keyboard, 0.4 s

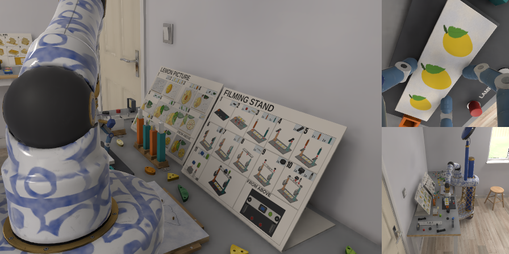R -309 435 955, 0 100 0, -84 0 -54, 63, tips 0 -50 147, 28 18 146, -30 19 145. Base. Camera 476, 1 33 94, 100 -4 0

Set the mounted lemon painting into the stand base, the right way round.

> a2 f4 s2 x15
